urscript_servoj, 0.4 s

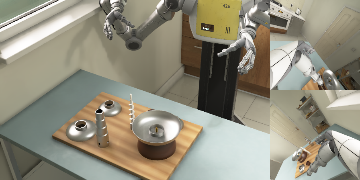R joints -2 39 60 129 -95 89 -111, 402 -404 324, 49 80 -34, 82 -56 -13, 104, tips 9 -10 133, 25 112 135, 7 113 135, -11 113 131. L joints 59 59 -27 144 -145 105 -32, 554 153 347, 72 -57 -39, -59 -80 8, 104, tips 9 10 133, 25 -112 135, 7 -113 135, -11 -113 131. Torso joints 684. Base. Camera 1808 337 1086, -73 -36 -58, -41 91 -4
servoj([-0.0420, 0.6731, 1.0423, 2.2591, -1.6546, 1.5448, -1.9395]) # right
rq_move(0) # right
set_thumb([0.009, -0.010, 0.133]) # right
set_index([0.025, 0.112, 0.135]) # right
set_middle([0.007, 0.113, 0.135]) # right
set_ring([-0.011, 0.113, 0.131]) # right
servoj([1.0281, 1.0296, -0.4774, 2.5140, -2.5369, 1.8340, -0.5500]) # left
rq_move(0) # left
set_thumb([0.009, 0.010, 0.133]) # left
set_index([0.025, -0.112, 0.135]) # left
set_middle([0.007, -0.113, 0.135]) # left
set_ring([-0.011, -0.113, 0.131]) # left
set_torso([0.684])
set_base([0.000, 0.000, 0.0000])

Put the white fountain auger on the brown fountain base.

servoj([-0.0383, 0.6787, 1.0382, 2.2716, -1.6585, 1.5460, -1.9231]) # right
servoj([1.0150, 1.0454, -0.4666, 2.5146, -2.5291, 1.8171, -0.5499]) # left
set_base([0.000, 0.013, 0.0001])
